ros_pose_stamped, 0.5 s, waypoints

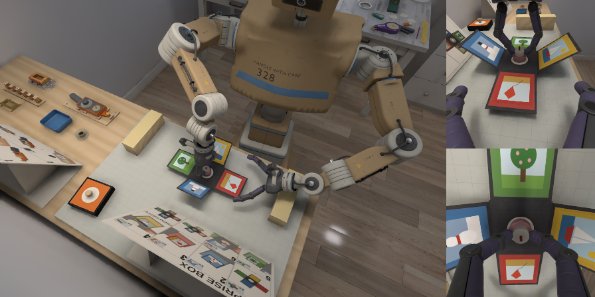R 467 -168 64, 0 0 -100, -99 12 0, 22, tips 0 -19 146, 0 19 147. L 464 -32 80, 1 -91 -42, -100 -1 1, 126, tips 0 86 139, 0 -86 140. Base. Camera 835 12 831, -52 -16 -84, -33 94 2
right_pose: {position: {x: 0.4672, y: -0.1681, z: 0.0644}, orientation: {x: -0.662, y: 0.750, z: 0.002, w: 0.000}}
right_gripper: {position: 0.0215}
right_thumb: {thumb_x: 0.0000, thumb_y: -0.0187, thumb_z: 0.1455}
right_index: {index_x: 0.0000, index_y: 0.0194, index_z: 0.1467}
left_pose: {position: {x: 0.4641, y: -0.0323, z: 0.0800}, orientation: {x: 0.600, y: -0.592, z: 0.381, w: 0.380}}
left_gripper: {position: 0.1261}
left_thumb: {thumb_x: 0.0000, thumb_y: 0.0858, thumb_z: 0.1387}
left_index: {index_x: 0.0000, index_y: -0.0861, index_z: 0.1396}
base: {forward: 0.0000, left: 0.0000, turn_left: 0.000}

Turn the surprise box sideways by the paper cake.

right_pose: {position: {x: 0.4651, y: -0.1719, z: 0.0698}, orientation: {x: -0.263, y: 0.965, z: 0.002, w: -0.002}}
right_gripper: {position: 0.0067}
right_thumb: {thumb_x: 0.0000, thumb_y: -0.0129, thumb_z: 0.1438}
right_index: {index_x: 0.0000, index_y: 0.0101, index_z: 0.1437}
left_pose: {position: {x: 0.4641, y: -0.0325, z: 0.0800}, orientation: {x: 0.600, y: -0.592, z: 0.381, w: 0.380}}
left_gripper: {position: 0.1223}
left_thumb: {thumb_x: 0.0000, thumb_y: 0.0705, thumb_z: 0.1457}
left_index: {index_x: 0.0000, index_y: -0.0672, index_z: 0.1464}
